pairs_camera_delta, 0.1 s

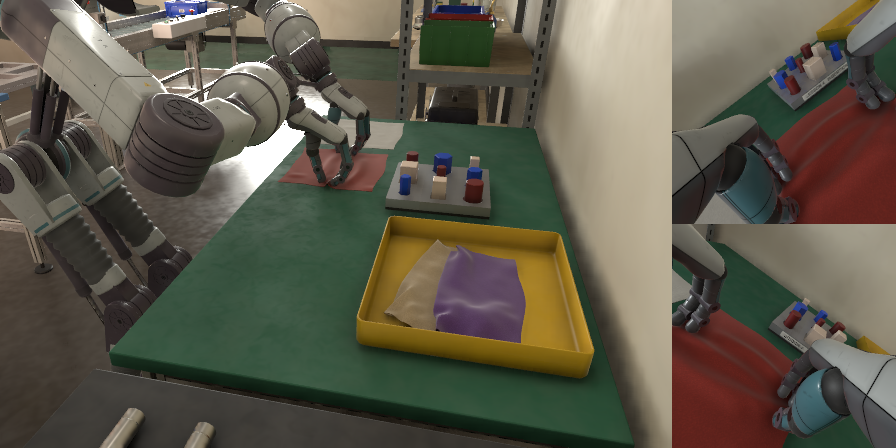R -22 -116 1248, 0 88 47, 99 7 -14, 16, tips 22 47 155, 30 87 155, 6 80 155. L 35 -206 1419, 1 89 46, -93 -16 33, 19, tips 21 -30 154, 29 -74 155, 6 -65 155. Base. Camera 1303, 0 -88 -47

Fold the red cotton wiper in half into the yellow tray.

R: position x=+0 y=+4 z=+1 rotation rx=-0.1 ry=+0.0 rz=+0.2 grip=-12 thumb thumb_x=+1 thumb_y=+13 thumb_z=-3 index index_x=+0 index_y=-5 index_z=-1 middle middle_x=+0 middle_y=-4 middle_z=-1 | L: position x=-1 y=+3 z=+3 rotation rx=+0.0 ry=-0.1 rz=+0.1 grip=-19 thumb thumb_x=+4 thumb_y=-37 thumb_z=-12 index index_x=+0 index_y=+22 index_z=-9 middle middle_x=+1 middle_y=+12 middle_z=-7 | base forward=+0 left=+0 turn_left=+0.0
